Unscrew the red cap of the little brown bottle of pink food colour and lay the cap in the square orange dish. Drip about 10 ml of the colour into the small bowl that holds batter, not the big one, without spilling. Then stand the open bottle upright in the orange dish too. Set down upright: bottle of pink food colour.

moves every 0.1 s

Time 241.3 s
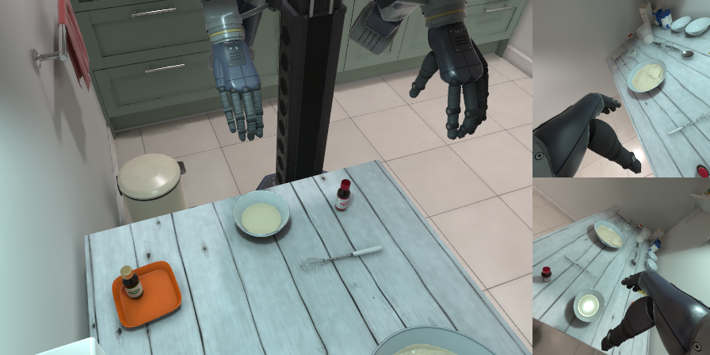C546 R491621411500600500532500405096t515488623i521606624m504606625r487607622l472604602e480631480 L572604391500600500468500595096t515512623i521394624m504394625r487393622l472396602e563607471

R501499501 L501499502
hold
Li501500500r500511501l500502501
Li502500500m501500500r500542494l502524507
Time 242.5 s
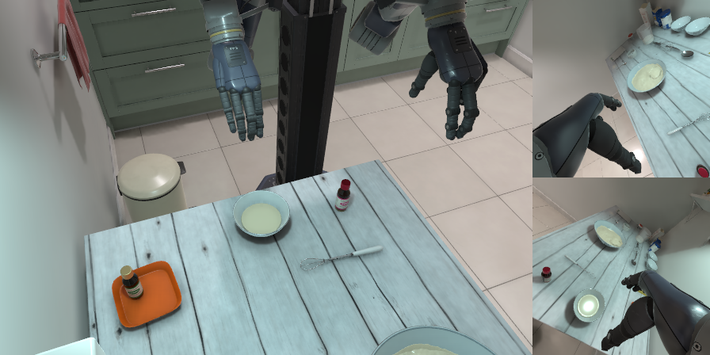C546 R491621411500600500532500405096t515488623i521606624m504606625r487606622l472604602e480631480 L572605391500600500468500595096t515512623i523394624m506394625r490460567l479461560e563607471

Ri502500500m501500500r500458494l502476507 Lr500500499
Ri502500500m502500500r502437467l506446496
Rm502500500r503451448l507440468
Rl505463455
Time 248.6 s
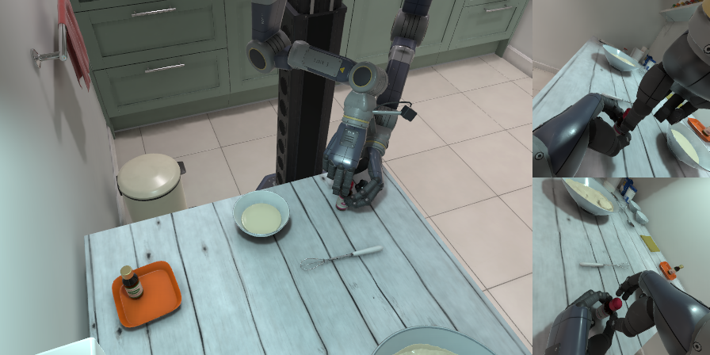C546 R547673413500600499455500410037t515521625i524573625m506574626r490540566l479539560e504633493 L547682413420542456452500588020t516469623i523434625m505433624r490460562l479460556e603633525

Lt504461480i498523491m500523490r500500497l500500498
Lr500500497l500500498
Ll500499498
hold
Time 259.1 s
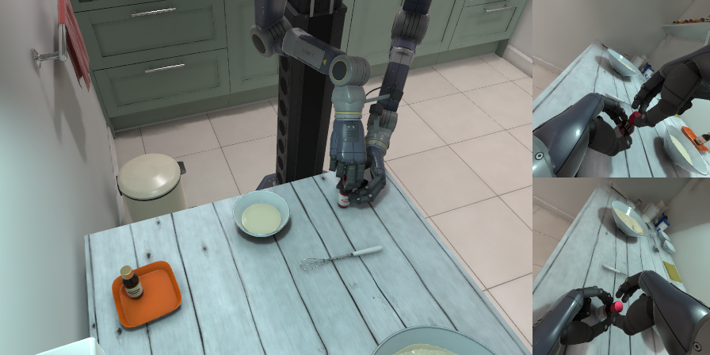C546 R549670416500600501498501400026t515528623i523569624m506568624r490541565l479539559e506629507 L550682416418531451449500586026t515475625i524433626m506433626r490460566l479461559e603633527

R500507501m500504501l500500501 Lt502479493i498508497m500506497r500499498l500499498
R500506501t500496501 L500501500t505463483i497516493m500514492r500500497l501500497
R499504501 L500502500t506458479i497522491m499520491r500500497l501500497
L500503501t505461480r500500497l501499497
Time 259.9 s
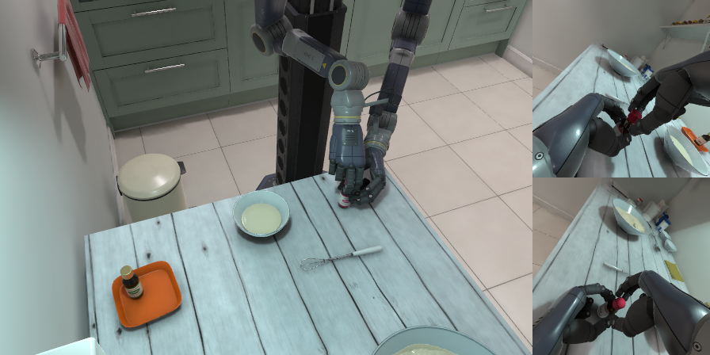C546 R549673416500600500498500400034t515522624i524571625m506571625r490540566l478539560e506629507 L550683416418530451449501586023t516470624i522433625m507433624r490459559l479460553e604633526

Lr500499497l500499498
hold
hold
R501499499t500505500i500496500m500495500 Lt503460479r500499499l500499499
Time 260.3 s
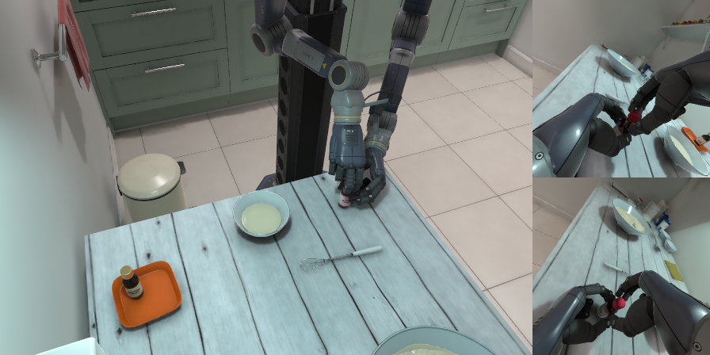C546 R549673416500600500498500400034t515522624i524571625m506571625r490540566l478539560e506629507 L550683416418530451449501586023t516470624i522433625m507433624r490459557l478459552e604633526

R501499497499500500500
R501499498t500505500i500496500m500495500
Rt500504500i500496500m500495500
Rt500504500i500496500
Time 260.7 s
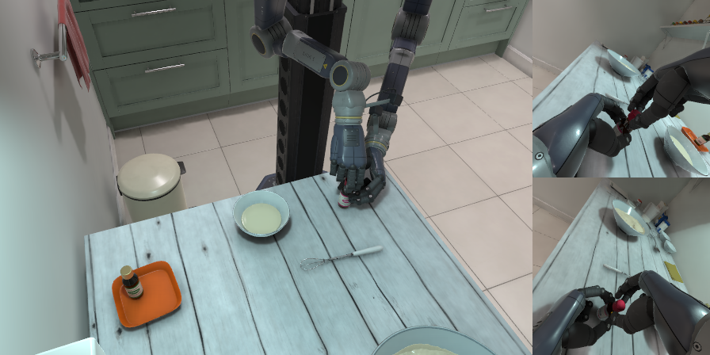C546 R550672415500600500498500400021t515529624i524565625m506564625r490540566l478539560e506630506 L550683416418530451449501586023t516470624i522433625m507433624r490458556l478459551e603633526

Rt500501500i500498500m501500500
Rt501510497i499496499m500495498r500500499l501500499
Rt502522492i499490497m500489495r500500497l501500497
Rt503531487i498485495m499485493
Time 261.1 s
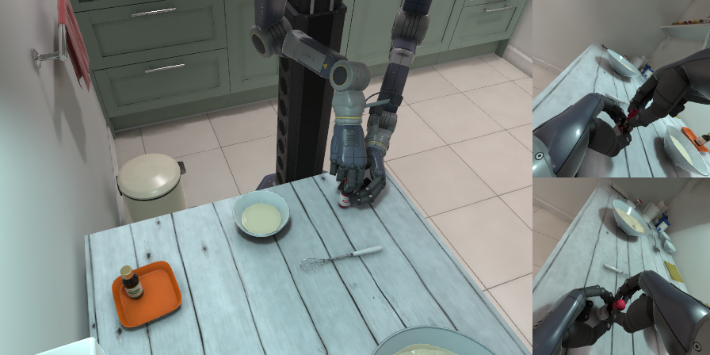C546 R550673415500600500498500400014t516533623i524562625m506562624r490540564l479539558e506630506 L550683416418530451449501586023t516470624i522432625m507433624r490458556l478459551e603633526

Rt503528488i498487495m499486494r500500497l501500497
Rt503530486i498485494m499484493r500500497 Lt502460480r499499499
Rt505538480i497481492m499481491r500500497l500500498
Rt505539479i497480492m500480490r500500497l500500498
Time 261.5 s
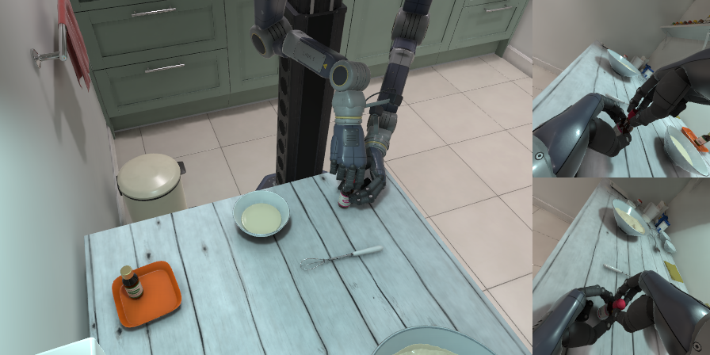C546 R550673415500600500498500400010t515535623i524562624m502558624r490540561l479539555e506630506 L550683416418530451449501586023t516470624i522432625m507433624r490457556l478459551e603633526

Rt505540478i496478491m501480490r500500497l500500498
Ri495476490m504486493l500501498
Ri495474488r500501498l500501498
Ri498471487m500488493 L498504503
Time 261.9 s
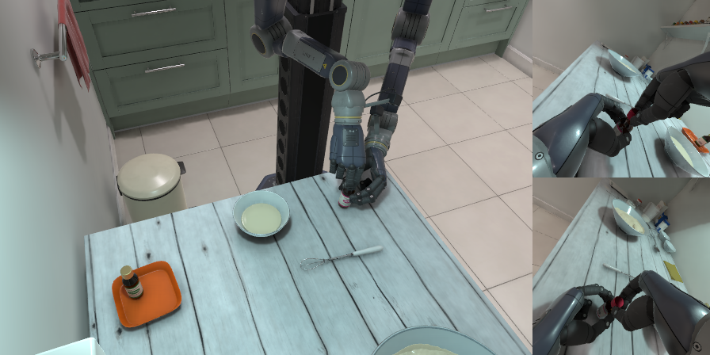C546 R549673415500600500498500400005t518537623i516565625m505549620r491540558l479540552e506629506 L551683415418530450448501586022t516470624i522432625m506433624r489457556l478459551e603633526

Rt501538478i504470487m500494497r499501498l500501499 Lt500461480
Ri502469486m501501501r499501499l500501499
Rt500529486i500473490m500504503
R501500500t501510497i498491498m500501501r501500500
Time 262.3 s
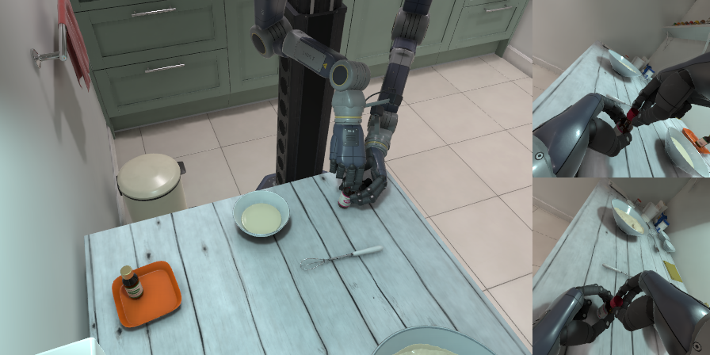C546 R549672415500600500497500400004t515538622i520567626m505547619r490541557l478541551e506629506 L551683415419530450448501585022t517470624i522432625m506433624r489457556l478459551e603633526

Rt503499500i497501500m499499498r501499501l500499501 L497504503
Rt503497500i499502500m500501499
Rt502497500i499503500m500503500
Rt501497500i499504500m500505501
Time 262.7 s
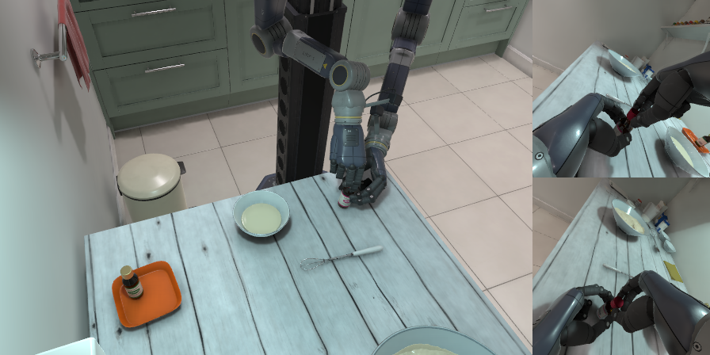C546 R549672415500600500497500400010t517534623i518569626m505548618r491540558l478540552e506630506 L551683415419530450448501586022t517470624i522432625m506433624r489457556l478459551e603633526

Rt500491501i502505500m500517505r500500502l500500502 Lt498461480i499525490m499521491
Rt498490501i504501499m501523507r499501505l500500503
Rt498493501i503498500m501524507r499500504l500499503
Ri503497499m501512503r500499503l501498503 Li496521492
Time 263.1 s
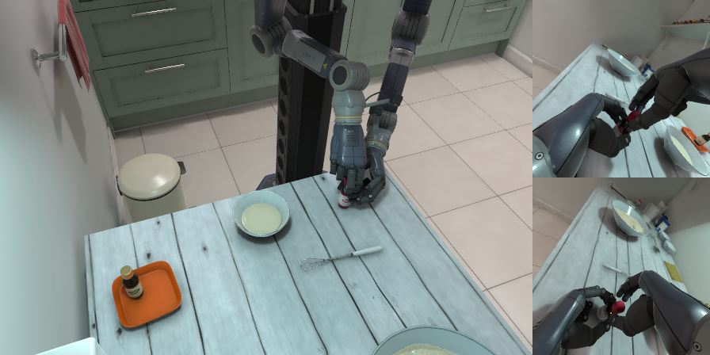C546 R550672415500600500498500400033t516524624i522571626m506573625r490540562l478540555e506630506 L550683416418530451449501586022t514471624i526434625m507433624r489457556l478459551e604633526

Rt499500500i502498500m501501501r500499503l501499503
Rm500496500r500500502
Rm500496500r500500502l500500502
Rr500500502
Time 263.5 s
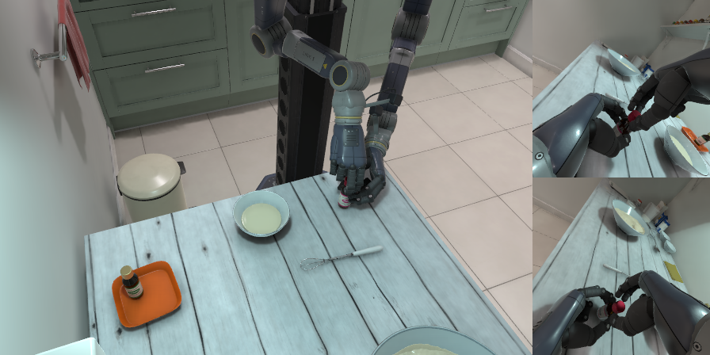C546 R550672415500600500498500400030t515524624i524569626m506570626r490540565l479539558e506630506 L550683416418530451449501586022t514471624i525434625m507433624r489457556l478459551e604633526

Rl500500501
hold
hold
hold
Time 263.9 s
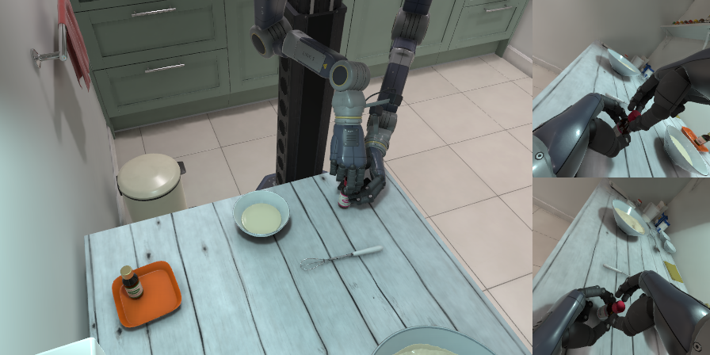C546 R550672415500600500498500400030t515524624i524569626m506570626r490540566l478539559e506630506 L550683416418530451449501586022t514471624i525434625m507433624r489457556l478459551e604633526

hold
R500500500 Lt502460480i496522492
hold
hold
R500501501t500503500i500495500m500495500
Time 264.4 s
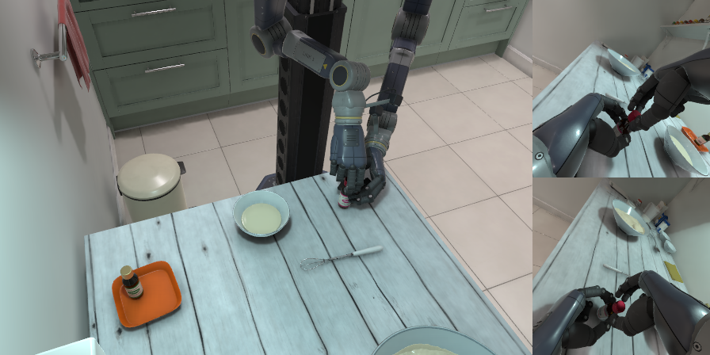C546 R550673415500600500498500400030t515524624i524569626m506569626r490540566l478539559e506630506 L550683416418530451449501586022t515471624i525434625m507433624r489457556l478459551e604633526

R500501502t500504500i500494500m500494500
R500500502i500494500m500494500
Rt500504500i500494499m500494499
Ri500494499m500494499
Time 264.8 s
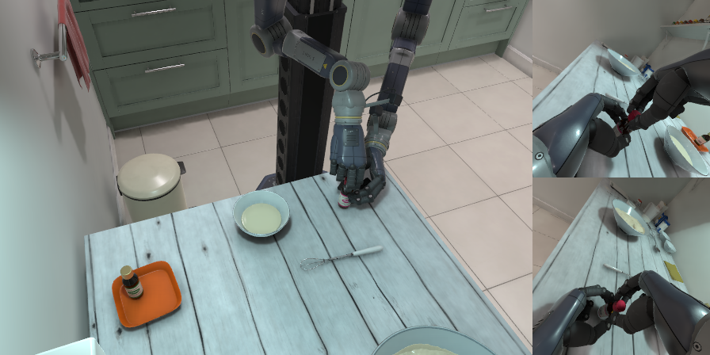C546 R550673415500600500498500400018t515529624i524561625m506562626r490540566l478539559e506629507 L550683416418530451449501586022t515471624i525434625m507433624r489457556l478459551e604633526

Rt500504500i500495500m500499500
Rt500504499i499498500m500498499
Rt501516495i498494497m500492496r500501498l500501499
Rt502522492i498490496m500488495r500500497l501501497
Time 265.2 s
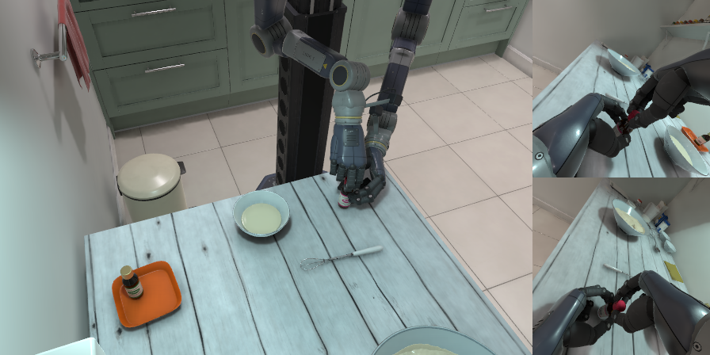C546 R550673415500600500498500400014t516532624i523560625m506561625r490540565l478539558e506629507 L550683416418530451449501586022t515471624i525434625m507433624r489457556l478459551e604633526

Rr500500497
Ri498489496m499488495r500500497l501501498
Rt501520493i498489496r500500497l500500498
R500499501501499500500r500500497l500500498
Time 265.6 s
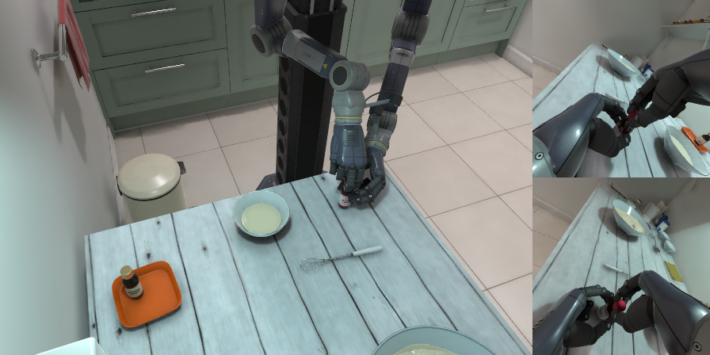C546 R550673415500600500498500400013t516532624i524559625m506561625r490540561l479540555e506629507 L550683416418530451449501586022t514471624i525434625m507433624r489457556l478459551e604633526

R500499501501492500500r500500497l500500498
R499500500500485500500
R499500500500482500500t500520493r500501497l500501498
R500499501500481500500
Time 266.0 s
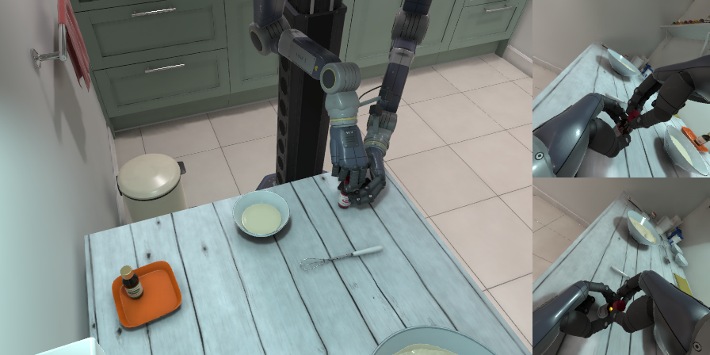C546 R550673415500600501520501402013t518532624i524560625m506560625r491541558l479541553e505629508 L550683416418530451449501586022t514471624i525434625m507433624r489457556l478459551e603633526

R500499501500481500500
R500500500500481500500t498522492i498488496r499501499l500501499
R499500500500481500500t497520493i498489496m500491496l500501499 Lt503460480
R499499500500482500500t496523491i498487495m500490495r499501499
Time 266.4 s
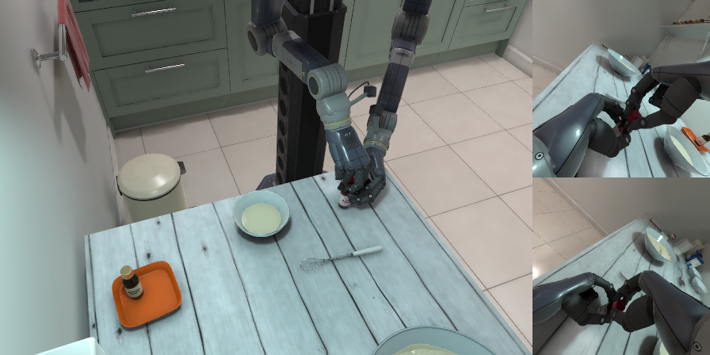C546 R549673415500600500547500412012t520533624i524560625m505559625r490542557l478542551e503629507 L550683416418530451449501586022t515471624i525434625m507433624r489457556l478459551e603633526

R500499501500482500500t496526489i497485494m500488494r500501499
R500500500500482500500t495528488i497484494m500487494r500502499
R500499501500488500500i497484493
R500499501t493527488
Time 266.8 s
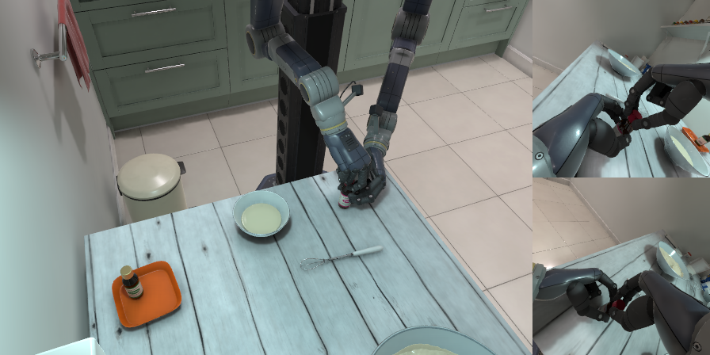C546 R549673415500600500564500423010t522534624i523560625m505558624r490543556l478542551e502630504 L550683416419530451448501586022t515471624i525434625m507433624r489457556l478459551e603633526

Rt491527488i497483493
hold
R499499501500499500500
R499499501500494500500t490527487m501489494
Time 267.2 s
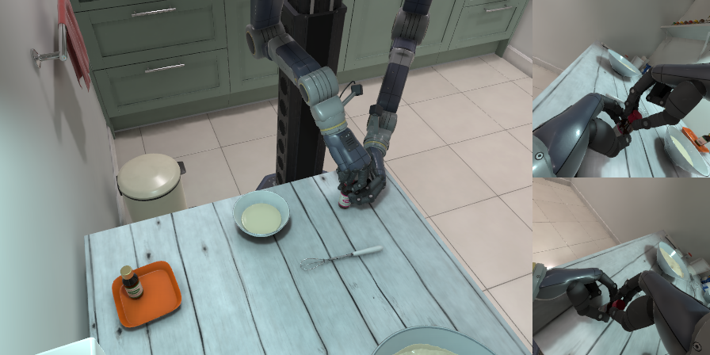C546 R549673415500600500564500423010t522534624i523560625m505558624r490543556l478542551e502630504 L550683416419530451448501586023t515471624i525434625m507433624r489457556l478459551e603633526

R500500501500489500500
R500500500500486500500t488527487
R500499501500486500500
R500499501500492500500
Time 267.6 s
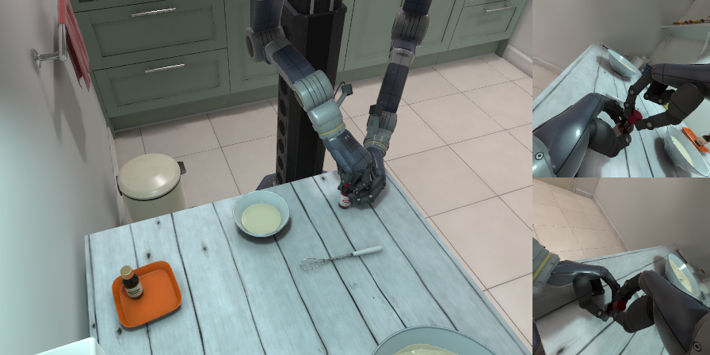C546 R550673415500600500578500437012t513533623i523558625m507562625r490543556l478542551e502631501 L550683416419530451448501586023t515471624i525434625m507433624r489457556l478459551e603633526

R499499500500497500500t493527488i498485494
Rt501527489i499488495m498482492
Rt507526490i499490496
R498499499500499500500t507520493i498494497m499485494
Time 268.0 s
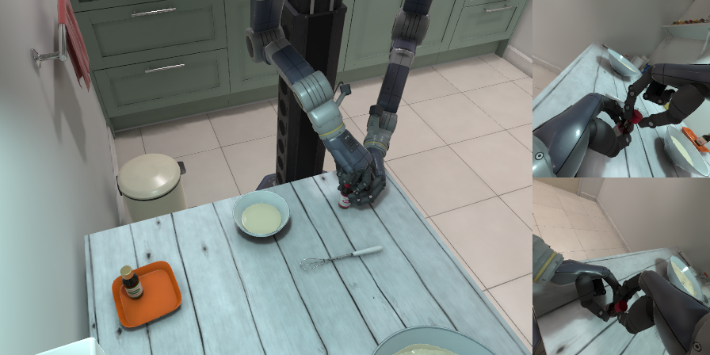C546 R550673416500600500579500439010t505534622i524555624m505562626r490543556l478542551e502631501 L550683415418530451449501586023t515471624i525434625m507433624r489457556l478459551e603633526

R498499499500489500500t502506498i499498499m501495498
R498499498500477501500t499500500i499500500m501501500
R499499498500464501500i499499500m501500500
R499499498500454500500
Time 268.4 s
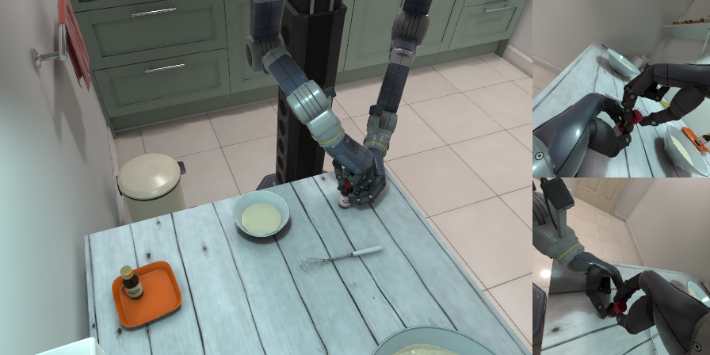C546 R550673415499600500597501478014t505531623i524558625m507564626r490543556l478542551e501633492 L550683416418530451449501586023t515471624i525434625m507433624r489457556l478459551e604633526

R499499498500450500500 Li496523491
R499499499500450500500
R500499499500450500500
R499500499500449500500t501503499i499495498m500499500
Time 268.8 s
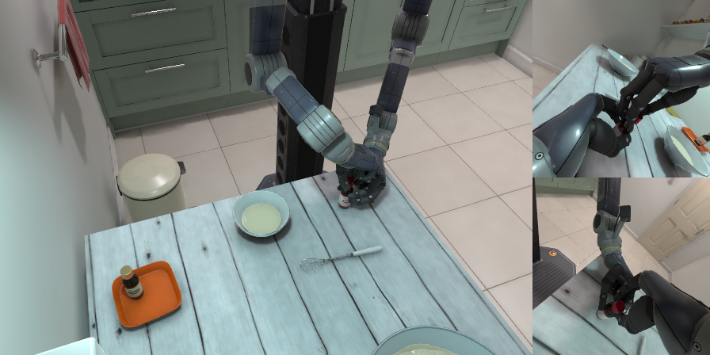C546 R550673415500600499585500552014t504532623i524559625m508563626r490543556l478542551e501634470 L550683416418530451449501586023t515471624i524434625m507433624r489457556l478459551e603633526

R499500500501449500500e500488449
R499499500501450501500i499494498
R499499499500453501500t511503501i500498500m499497499r500497510l501497508
R500499500500456500500t511508500i499496499m498494498r500497508l501497506e505484465
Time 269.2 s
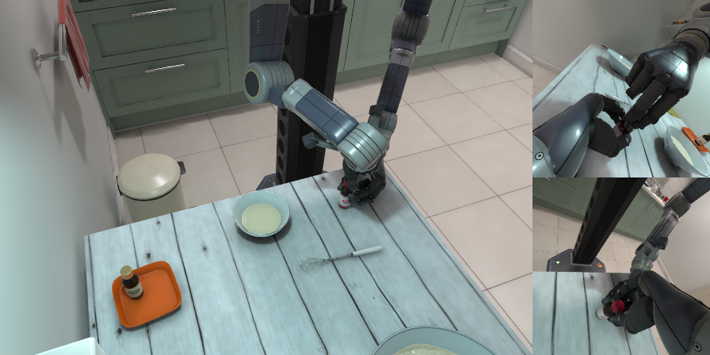C546 R550672415500600500536500593013t506533623i524560625m507562626r490542558l478541553e502628450 L550683415418530451449501586023t515471624i524434625m507433624r489457556l478459551e604633526

R500499500500457500500t509514497i498492497m498492496r500499503l500499502e498480461
R499500500500456501500t503513497r500500497l501501498e495475458
R498500500500459501500t500507498i499493498m501500500e499475464
R498500500500466500500t500504499i500494499m501502502r500500497l501501498e502480474
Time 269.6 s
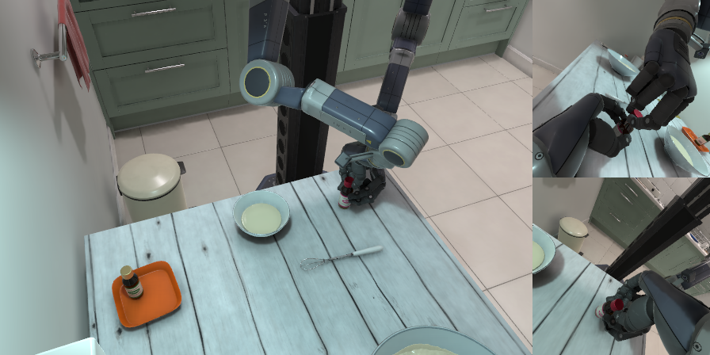C546 R550672415500600501465500594011t510534624i524562626m506557624r490541560l479540555e501618434 L550683415418530451449501586023t515471624i524434625m507433624r489457556l478459551e604633526

R498500500500477500500t502502499i500495498m501503501l500500498
R499500499499490501500t503501500i499496499r500501498l500501499
Rt503501500r500501500
Rt503502500i499495499r500500502l500500501
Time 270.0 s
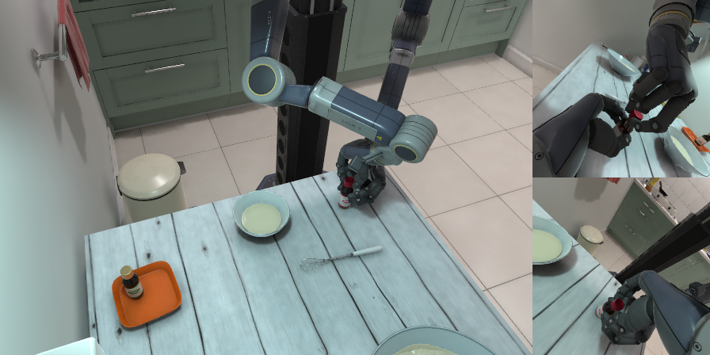C546 R550672415500600501452499588014t511532624i524563626m507560624r490542559l479541553e502615430 L550683415418530451449501586023t515471624i524434625m507433624r489457556l478459551e603633526

Rt501505499i499493498m500498500r500500501
Rt501503499i500496499m500499500
Rt501500500i499500500m500500499r500500499l500500499
Rt500498500i500502500m500502500
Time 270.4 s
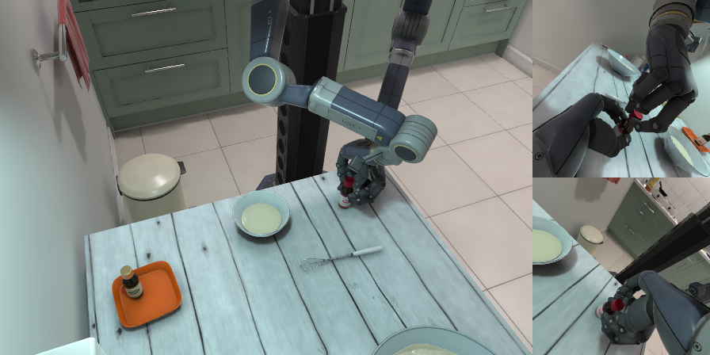C546 R550672415500600501452499588014t510532624i524563626m507560624r490541559l478540554e502615430 L550683415418530451449501586023t515471624i524434625m507433624r489457556l478459551e603633526

Rt500497500i500503500m500503500
Rt500496500i500504500m500504500
Rt501493500i500507499m500508500r500500501l501500501
R499500501500500500500t503494501i500505500m500509501r500499503l501499504
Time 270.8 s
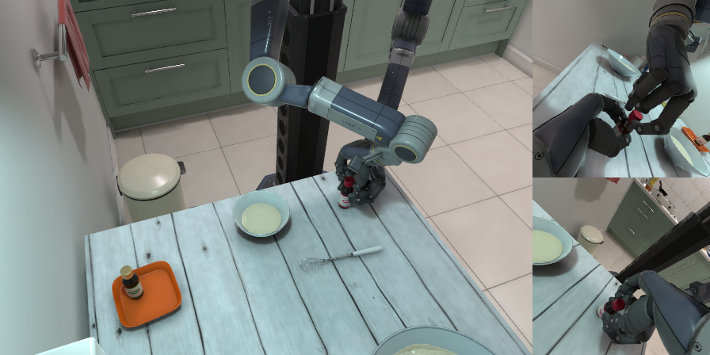C546 R550672414500600500452500588027t511526624i524569626m507567624r490541559l479540554e502615430 L550683416418530451449501586022t515471624i524434625m507433624r489457556l478459551e603633526

Rt504496501i500502500m500506501r500498503
Rm500502501r500498503l500499504
Rr500500502l500500502
R500500501500504500500t501500500m500499500r500500502l500500502e497497497
